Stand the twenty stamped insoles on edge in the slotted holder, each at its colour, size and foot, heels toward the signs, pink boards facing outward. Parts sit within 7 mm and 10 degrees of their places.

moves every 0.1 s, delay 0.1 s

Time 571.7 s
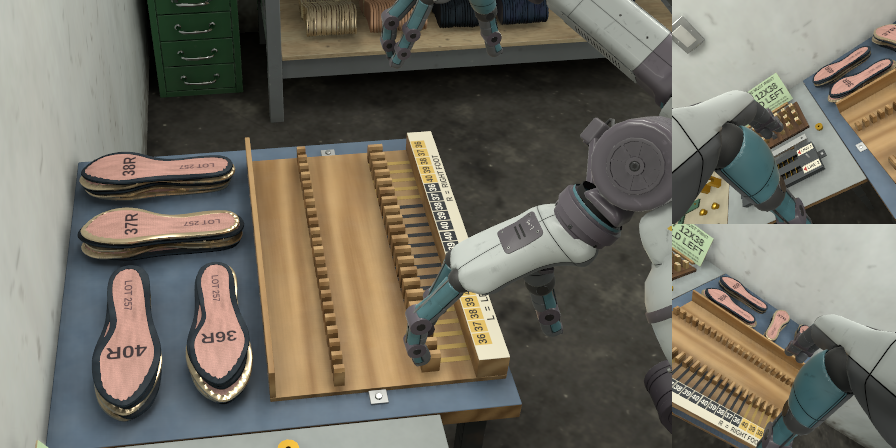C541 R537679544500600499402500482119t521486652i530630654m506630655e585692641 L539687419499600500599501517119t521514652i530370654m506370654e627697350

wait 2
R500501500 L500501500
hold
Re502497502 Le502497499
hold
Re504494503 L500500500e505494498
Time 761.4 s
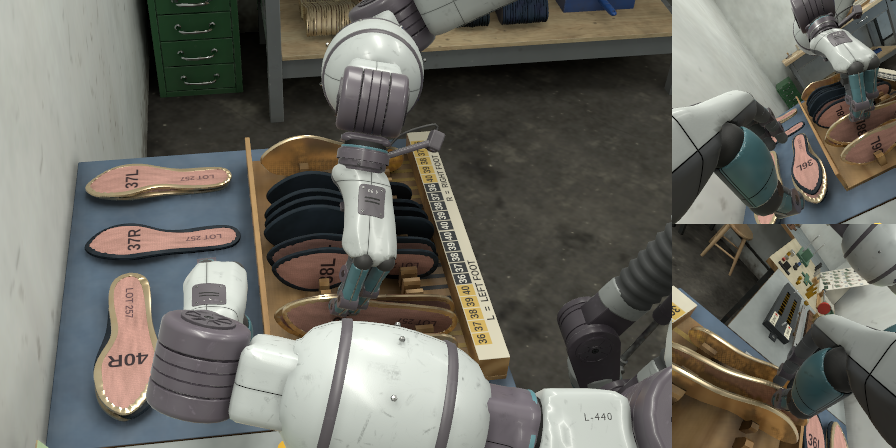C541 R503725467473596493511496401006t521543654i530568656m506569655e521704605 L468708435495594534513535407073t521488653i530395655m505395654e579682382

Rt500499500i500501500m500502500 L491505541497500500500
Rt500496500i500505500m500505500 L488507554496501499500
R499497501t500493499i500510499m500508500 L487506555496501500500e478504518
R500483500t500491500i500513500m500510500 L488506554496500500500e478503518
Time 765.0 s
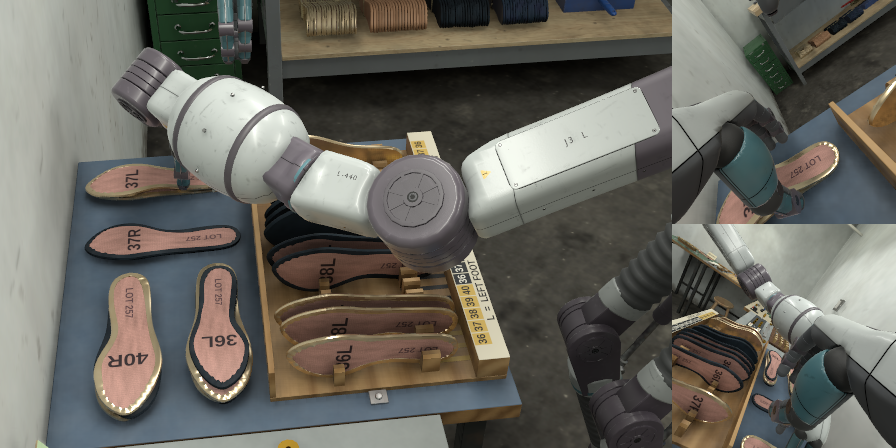C541 R460697574505591458513458410036t521530654i530586655m506586655e546685667 L437739559499600504510504401073t521488653i530395655m506395654e525687463

L499519501t500495500i500504500m500505500
L500521501t500495500
L500513500t500496500i500504500m500505500
L500506500t500496500i500505500m500505500
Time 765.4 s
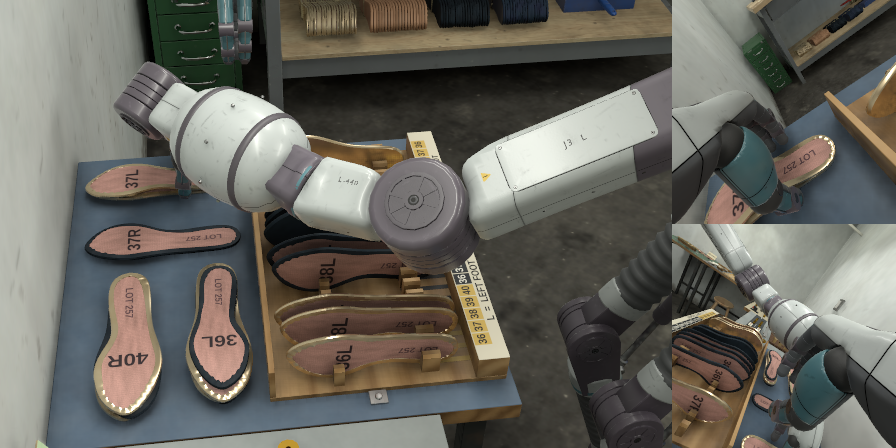C541 R460697574506591458513458410036t521530654i530586655m506586655e546685667 L437745560499600504510504401065t521484653i530399655m506400654e526689465

R500500499 L500502500i500505500m500505500
Lt500496500i500505500m500505500
Lt500496500i500505500m500505500
Lt500496500i500506500m500505500
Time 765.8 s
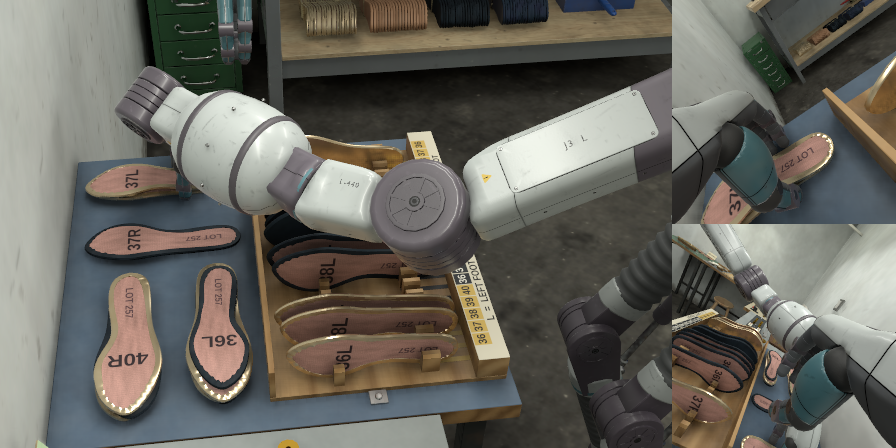C541 R460697574505591458513458410036t521530654i530586655m506586655e546685667 L437746560499600504510504401055t521480653i530405655m506406654e526690465

Lt500501500i500506500m501500500
Lt500500499i500501500m500501500
Lt500491499i500504499m500503499
Lt501482498i500509498m500506499
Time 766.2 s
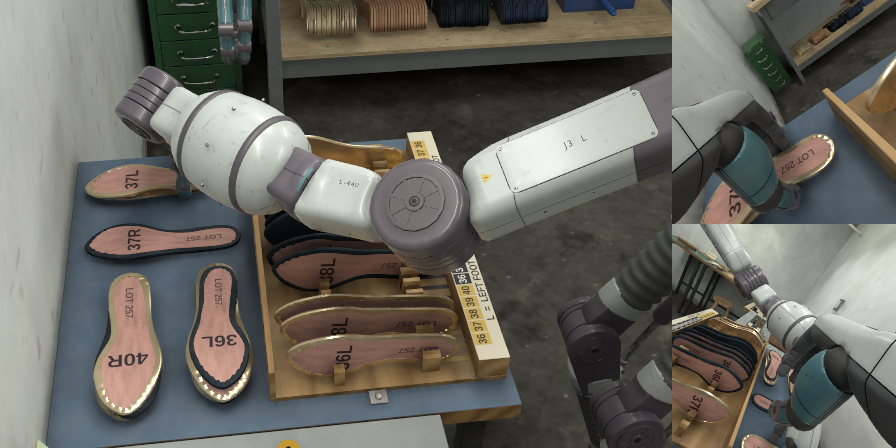C541 R460697574505591458513458410036t521530654i530586655m506586655e546685667 L437746560499600504510504401052t521481653i530409655m506408655e526690465

L500498500501501500500t502477496i500513497m500507498
L501490498503501500500m500507498
L503480494505500500500t501478496i499515497m500509498
L506472487511499501500
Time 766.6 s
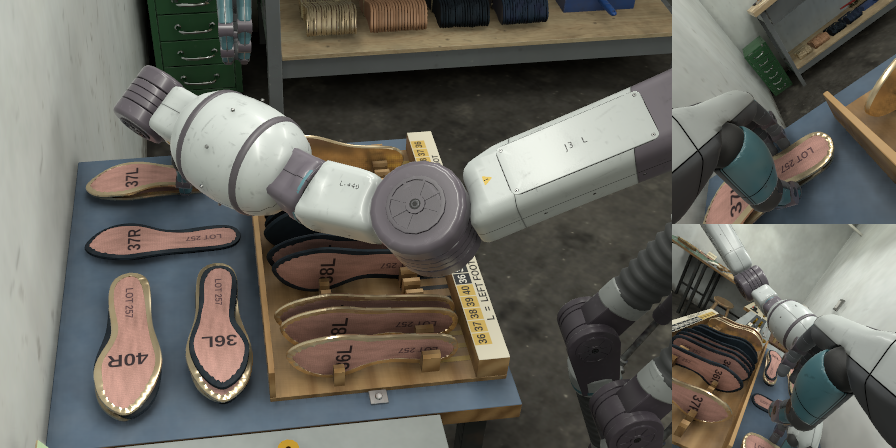C541 R460698574506591458513458410036t521530654i530586655m506586655e546685667 L437743559498600506509506401048t522477653i530409655m506408654e526690464

L509469480516499501500e514514460
L511469475518500501500e518517458
L512467475519500501500e521519462
L516469474519500501500e525523464
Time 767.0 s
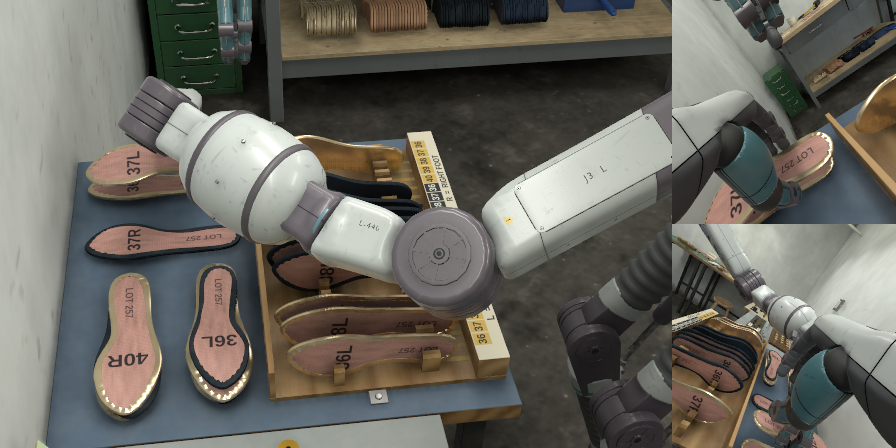C541 R460697573505591458513458410036t521530654i530586655m506586655e546686667 L441730552496596527509527404048t522478653i529409654m506409654e532694450

R498500499499500499500 L520471471519500501500e529525464
R485496489493500499500 L525475466518500501500e534526463
R472492476487501500500 L529478463518500501500e538527463
R470493462485501500500 L531480461517500501500
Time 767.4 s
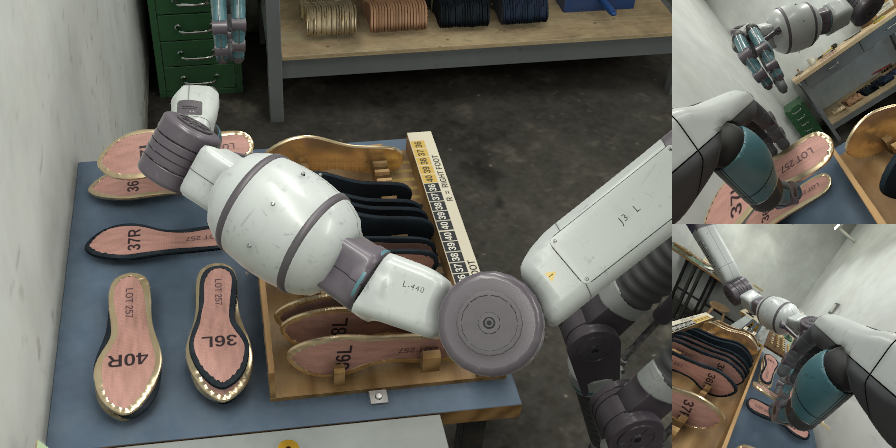C541 R456696571506587452512452413036t521530654i530586655m506586655e545687665 L450718541492586550508551414048t522478653i529409654m506409654e544704435

R475495454486501499500e478517466 L532481460516500501500
R482495449489501500500 L533480461516500501500
R485495449491501500500 L531482464516501501500
R488495447491501500500 L521489477511501500500
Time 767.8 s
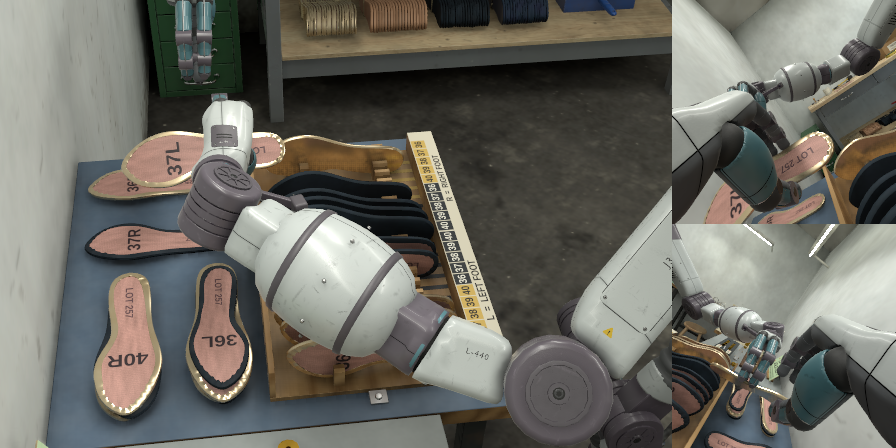C541 R447693550507577437510437423036t521530654i530586655m506586655e536693651 L463709526489573568507569428048t522478653i529409654m506409654e561714421

R488496450492501500500e486512468
R492499468495501501500e492507481
Re498503494 L499501501
hold
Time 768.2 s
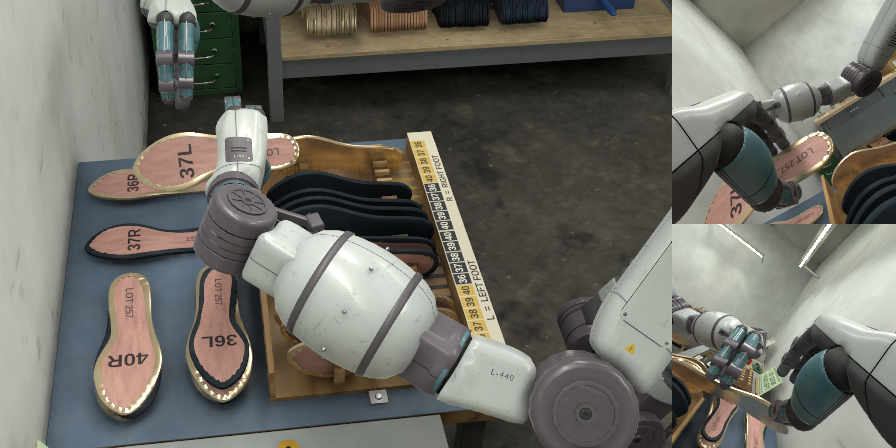C541 R443692533507571430510430429036t521530654i530586655m506586655e530698638 L467707522490568573507574433048t522478653i529409654m506409654e568718419

hold
R501500500
hold
hold
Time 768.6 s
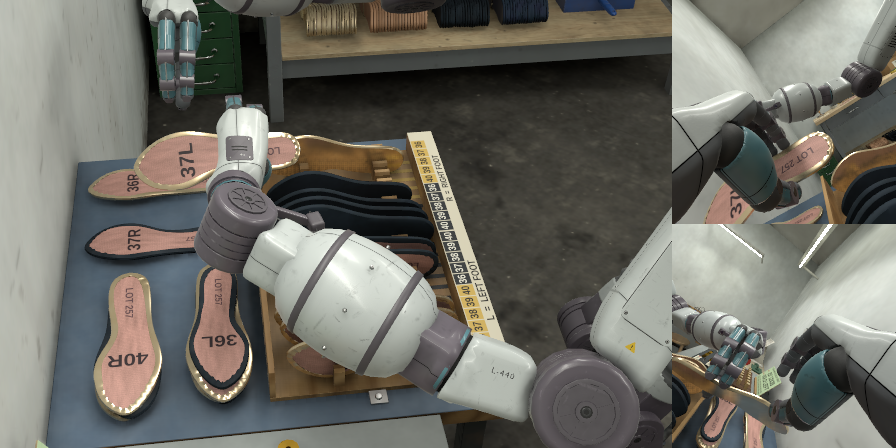C541 R444691534506571430510430429036t521530654i530586655m506586655e530698638 L467707522490568573507574433048t522478653i529409654m506409654e568718419

L499501500
L500501500
hold
hold
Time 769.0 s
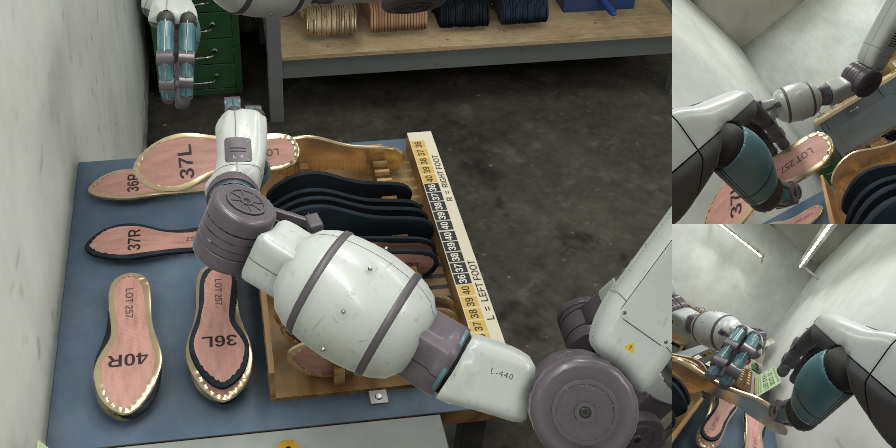C541 R444691534506571430510430429036t521530654i530586655m506586655e530698638 L467707522490568573507574433048t522478653i529409654m506409654e568718419

hold
R499511493500501497500t500505500i500495500m500496500
R498521486501501495500t500507500i500494500m500495500
R499524483501501496500i500494500m500495500
R499516485500501498500t500505500i500494500m500495500
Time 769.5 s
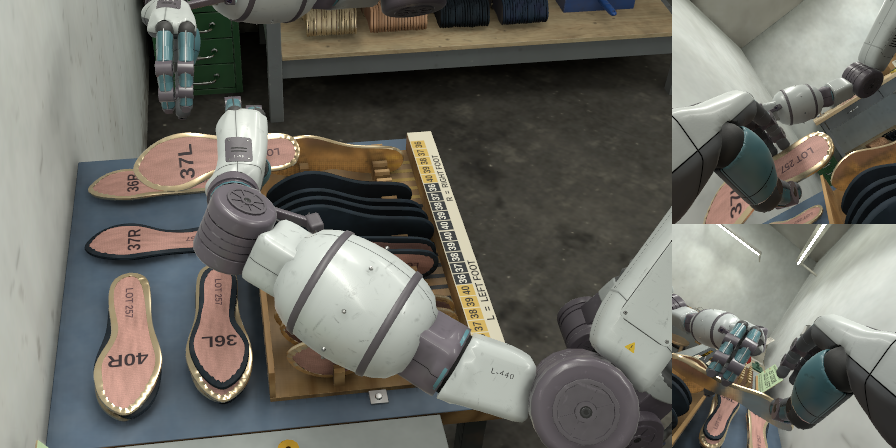C541 R444696531508571430506430429029t521533654i530582655m506583655e530700636 L467707522490568573507574433048t522478653i529409654m506409654e568718419

R500513488t500505500i500494500m500495500
R501510491t500505500i500493500m500495500 Lt500478496
R501506495t500505500i500493500m500495500
R501502498t500505500i500493500m500495500
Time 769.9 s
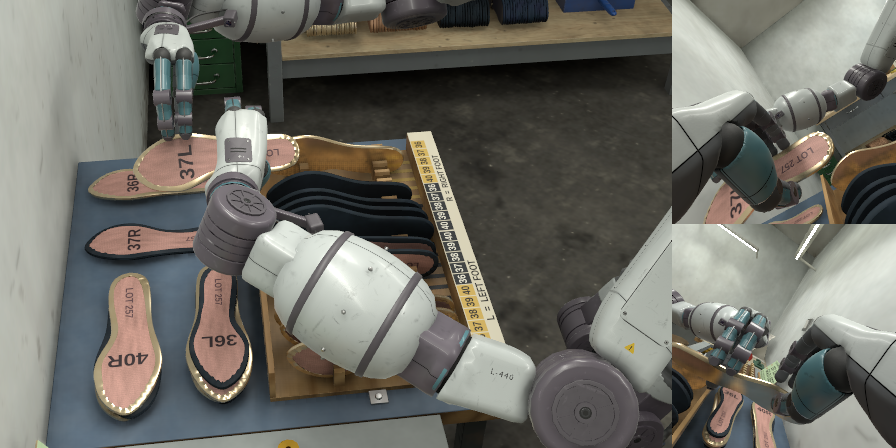C541 R444702526509571430505430429016t522540654i530575655m506577655e530703632 L467707522490568573507574433048t521478653i529409654m506409654e568718419

Rt500505500i500493500m500495500
Rt500506500i500494500m500495500
Rt500501500i500498499m500495500
Rt500500499m500494500
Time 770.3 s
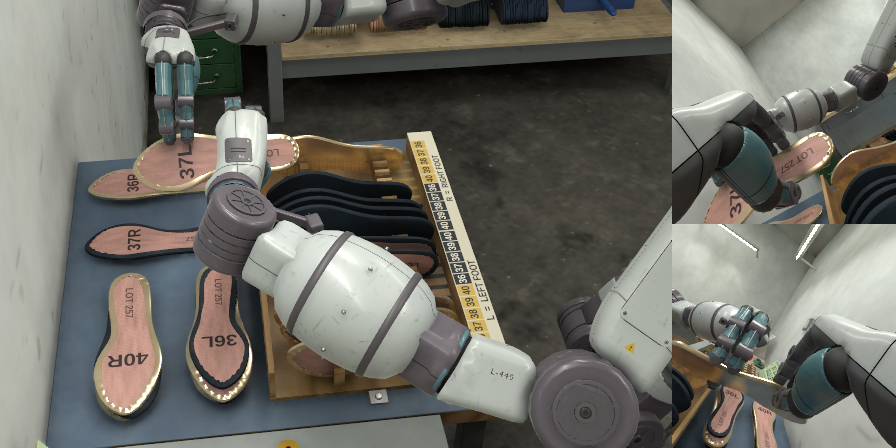C541 R444702525509571430505430429006t521544654i530569656m506571655e531703632 L467707522490568573507574433048t521478653i529410654m506409654e568718419

Rt500507498i500493498m500499499
Rt501515496i499489497m500499498
Rt502521494i499486496m500498498
Rt502521493i499485495m500495498
